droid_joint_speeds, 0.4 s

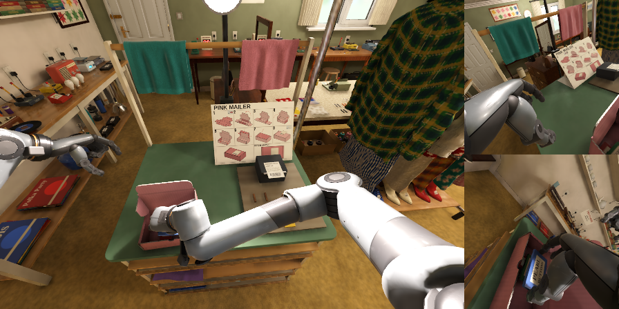R joints 59 27 -89 115 18 -56 35, 403 166 897, 33 -3 -94, 23 97 5, 51, tips 15 1 124, 28 91 125, 6 45 64, -14 42 57. L joints 5 61 12 116 83 -69 11, 545 340 1073, 3 -37 -93, -95 26 -14, 40, tips 17 -7 124, 27 -85 125, 6 -44 75, -13 -40 67. Torso joints 693. Base. Head -6 43. Camera 132 -7 1453, 73 -7 -68, -10 -100 0

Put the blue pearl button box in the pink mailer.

[-0.03, -0.23, -0.01, -0.50, 0.03, 0.26, -0.10, 0.63, 0.000, 0.000, 0.000, 0.000, 0.000, 0.000, 0.000, 0.000, 0.000, 0.000, 0.000, 0.000, -0.01, 0.00, 0.01, 0.01, 0.00, 0.00, 0.00, 0.58, 0.000, 0.000, 0.000, 0.000, 0.000, 0.000, 0.000, 0.000, 0.000, 0.000, 0.000, 0.000, 0.000, 0.000, 0.000, 0.000, 0.00, 0.00]
